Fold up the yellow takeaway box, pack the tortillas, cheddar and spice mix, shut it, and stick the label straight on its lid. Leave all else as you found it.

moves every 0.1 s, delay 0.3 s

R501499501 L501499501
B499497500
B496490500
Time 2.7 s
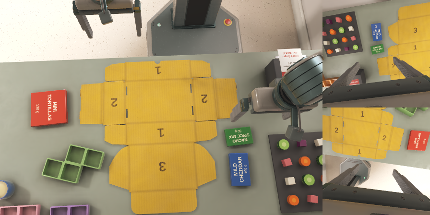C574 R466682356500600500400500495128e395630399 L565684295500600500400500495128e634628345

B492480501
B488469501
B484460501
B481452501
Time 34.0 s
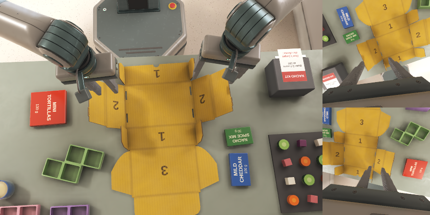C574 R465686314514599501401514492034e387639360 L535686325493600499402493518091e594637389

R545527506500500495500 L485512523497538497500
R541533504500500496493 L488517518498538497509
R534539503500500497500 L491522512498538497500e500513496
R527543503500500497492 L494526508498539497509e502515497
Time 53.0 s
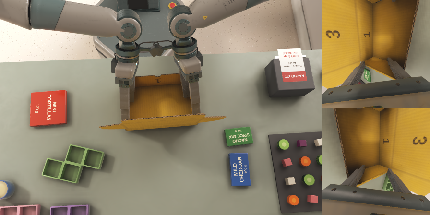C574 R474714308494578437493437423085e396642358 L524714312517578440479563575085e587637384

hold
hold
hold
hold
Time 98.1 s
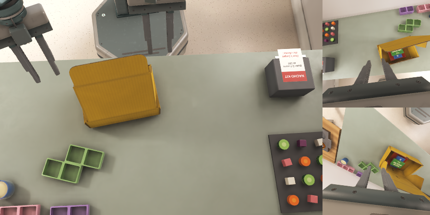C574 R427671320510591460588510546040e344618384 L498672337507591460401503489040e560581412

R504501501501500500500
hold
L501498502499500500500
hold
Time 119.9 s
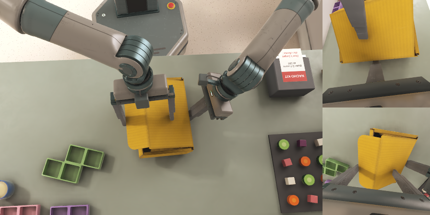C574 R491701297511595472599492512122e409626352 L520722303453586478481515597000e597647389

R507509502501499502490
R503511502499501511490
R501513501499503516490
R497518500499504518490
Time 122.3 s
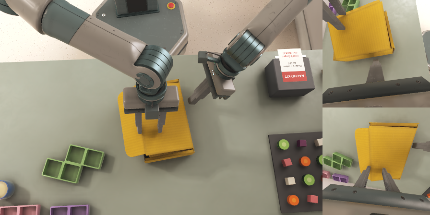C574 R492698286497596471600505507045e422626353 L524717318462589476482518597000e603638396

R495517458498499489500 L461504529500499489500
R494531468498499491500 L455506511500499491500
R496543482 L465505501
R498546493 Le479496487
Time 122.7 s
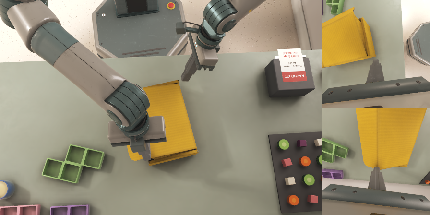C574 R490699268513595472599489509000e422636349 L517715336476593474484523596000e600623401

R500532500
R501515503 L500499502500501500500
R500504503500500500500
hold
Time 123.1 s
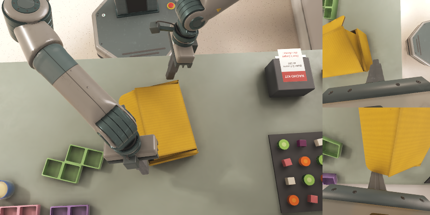C574 R489714261519594471598483510000e421646347 L507717336482595474485523596000e586618393

hold
R503499495
R508498490 L499499500
R519497490 L498498496
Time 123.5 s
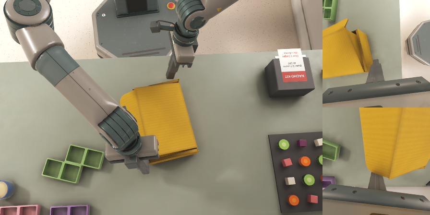C574 R489716261519594471598483510000e421649346 L507717337482595474486523596000e586617393

R528497494 L497497492
R523498502 L497498490
R509498508 L501498491
R489498512 L507499495
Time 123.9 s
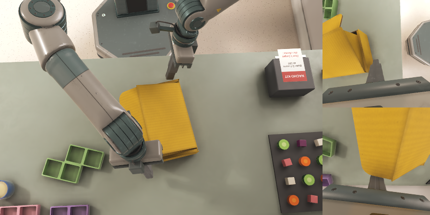C574 R493716258519594471598483510000e428651347 L506717336482595474486523596000e586618393

R476498514 L514499498
R468499518 L522500499
R465499522 L526500497
R462499527e443484501 L530500496e519507511
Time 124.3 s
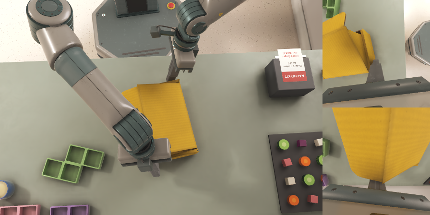C574 R495716260518594470598484510000e432651348 L508716333482595474486523596000e585619392

R460499530 L531500493
R459499536 L530499488
R459499541 L528499483
R463499547 L526499479
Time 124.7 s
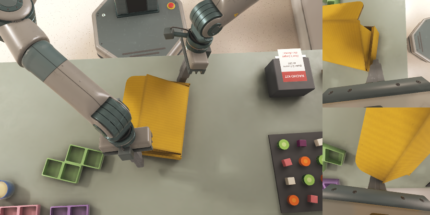C574 R483716267519594470598484510000e412645347 L517717331482595474486523596000e592621396

R467499551 L524499475
R474500553 L520499470e498511492
R480500553 L515499465e492511487
R488500550 L510499462e486512482
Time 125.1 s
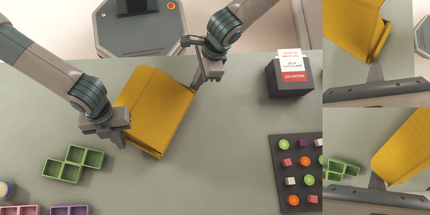C574 R468716284519593470598483510000e385638352 L528717324482595475486523596000e598626398

R494500547 L506500461e484514480
R499499543 L502499462e481513479
R502499539 L498499465
R505499533e500492503 L496499470
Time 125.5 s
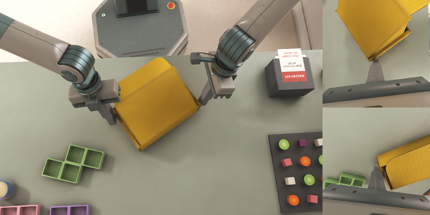C574 R462716300519593470598483510000e375635356 L533717312482595475486523596000e596628395

R507500527 L495499476
R506500518 L496499485
R502499508 L501497494499499500510
R489495492502499498500 L511487505499500500509
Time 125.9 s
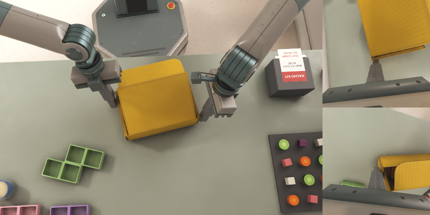C574 R463716313519594470598483510000e372631359 L532717300482595475486523596000e590632388

R479491479505499496500 L522473513499500500521
R479489464508498493500 L520459520e518480521
R488489454511498491500 L510451525500500500516e513474522
R495490448512497490500 L499448529e508471521
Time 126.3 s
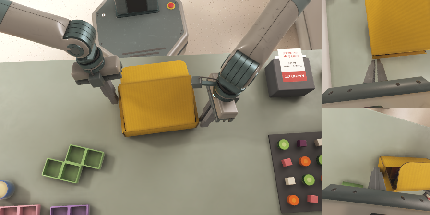C574 R462715314520594472598482510000e371630359 L534714298482595474485523596012e588633387

R500490446512497489500 L492452531501500500533e506473520
R508491450512497489500 L481463533500500501500e504477517
R515494454512498489500 L471475535499500502533e502481514
R525498461511498490500 L465486535499500503500e500485510
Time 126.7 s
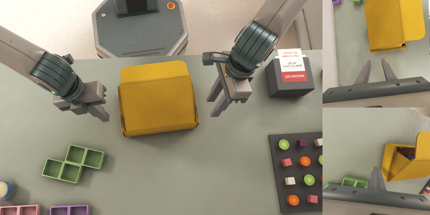C574 R458711295532594488595469510000e370640357 L537696308482595473485524596069e595622397

R532501468510498491500 L464492533499499504500e498488507
R536502475508498492500 L464495530499500503525
R534503483507499494500 L468499524499500503500
R531502489505499495500 L471500518
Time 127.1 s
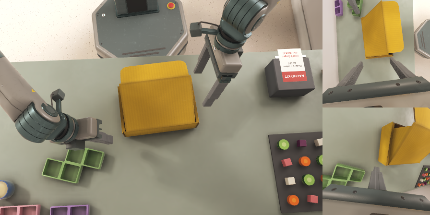C574 R465710280544590503589455506000e387649349 L525689320479594472484525595102e596615403

R528502493504499496500 L473502514500500502500
R528502494504499496500 L473503513499500502500e488495493
R535503499 L466508509e480495487
R546505506 L457515505e470496479
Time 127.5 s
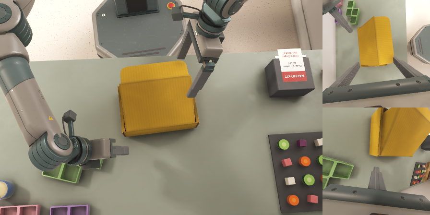C574 R475711275550586511586449504000e404654346 L516689326477593471483526595127e594612403

R554506512 L463514502
R555506515 L478508502
R540504514
R522501510
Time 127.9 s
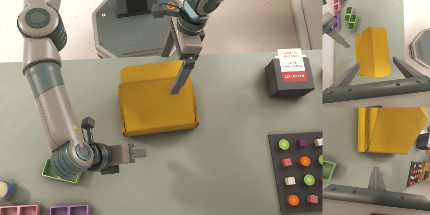C574 R492713274553584514584446503000e429659346 L502693329476592470483527595127e585609398

L500499501
R499499503500500499500
hold
hold
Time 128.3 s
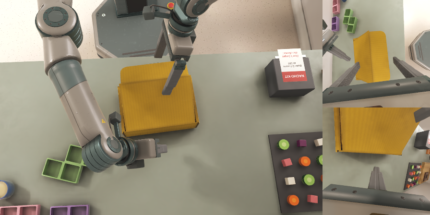C574 R503714277552584514585447503000e435659347 L500694329476592470483527595127e583609397

R499499504
hold
hold
R497503510 L498500499499499500500
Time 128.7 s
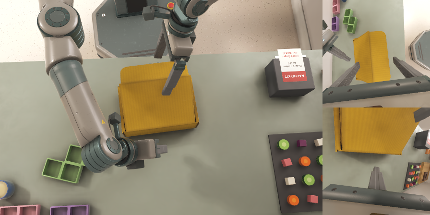C574 R503714277553584514584446503000e436660347 L500694329476592470483526595127e584609397

R496507517500499500500 L497501497497497500500
R495509522500498500500 L495502496496496499500
R495509523500497500500 L495502496496496499500
R496508523 L497506493501499500500
R497506521 L500509490506501501500
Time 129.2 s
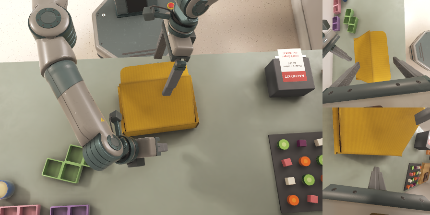C574 R503716279552584514585447504000e428659346 L500694328476592468481528594127e583609397

R498503514 L501511486510503501500
L500510485510503501500
L500510486508502501500
L501510485505501501500e492517485
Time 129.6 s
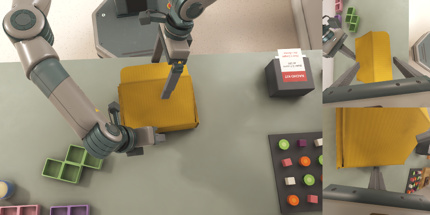C574 R501719287552584515585447506000e415659345 L499696326477592468479527594127e581610394

L501510484
L502509484500500500497
L502507486496499499500
L502504487492498499487
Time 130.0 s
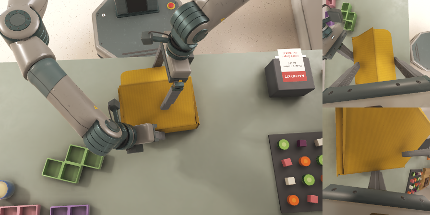C574 R501719288552584515584447506000e413659345 L499700320475595479482516597127e579618388

L502501489491498499500
L501501491493498500500
hold
L500499497498499500500
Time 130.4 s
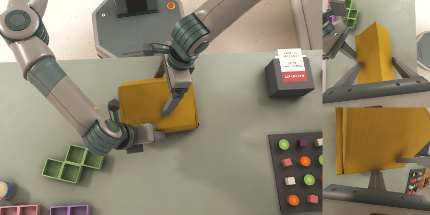C574 R501719288552584515584447506000e413659345 L500703315476594476482519596112e578620386

hold
L500499499499500499480
hold
hold
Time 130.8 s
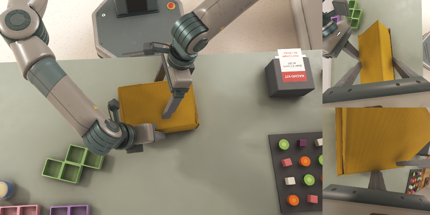C574 R501719288552584515584447506000e413659345 L500704313476593471480525595112e578619387

hold
hold
hold
L499503501505500501500
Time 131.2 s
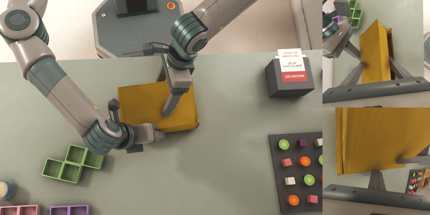C574 R501719288552584515584447506000e413659345 L500703312477593470480526595093e578619387

L499505500509501501497
L498507501511502502508
L497509503512503502506
L497510506514503503500e492520486
L496512508515504503507
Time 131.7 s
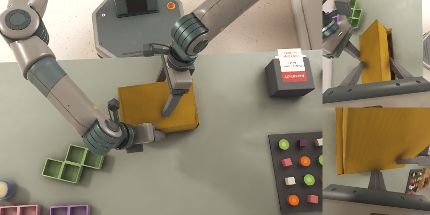C574 R501719288552584515584447506000e413659345 L500703311477594474481522596091e577621385

L496511507514503503500
L495510507512503502510
R500500498 L494511509514504503500
R501500495500499500500 L495510509515504503500
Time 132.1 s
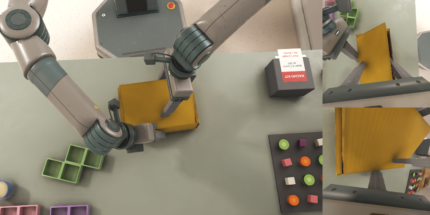C574 R501719288552584515584447506000e413659345 L500704312474595484483512598088e575624383

R501500493 L495509510515504503500
R501499492 L495511511514504503507
R501499491 L495513511513504502500
R501498491 L496508507510503502500
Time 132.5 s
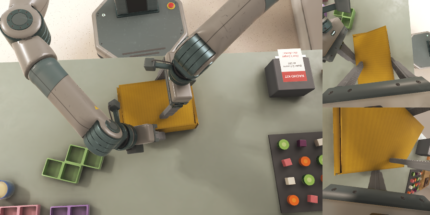C574 R501719287552584515584447506000e415659345 L499704313473596494486502599100e573627381

R501496493
R500494495 L500502506505501501500
R498486497 L507487511501501500500e505493505
R494478498 L518471518498500498490e517479517
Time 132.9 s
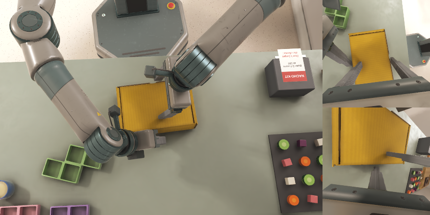C574 R502719284552584516584447506000e420660345 L498706315471596505489492599108e571631378

R492471500 L535469527492499497500e538471532
R492468501 L548480536487499495490e554474544
R491469502 L557494541484499495500e563480553
R491472502 L560499541482499494492e561485557
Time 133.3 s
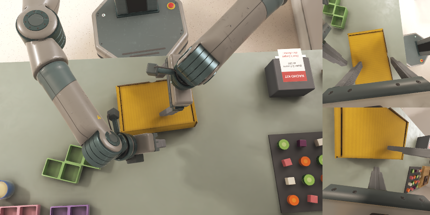C574 R501716281552584516584447506000e424659346 L501703317472596505490491599099e574628380

R487477504499500502500 L560500541482499494500e558490561
R485481506497500505510 L558499542483499494491e555496563
R483487508495500509509 L558498542483499494500e553504566
R483490508493500511500 L558498541483499494492e551513568
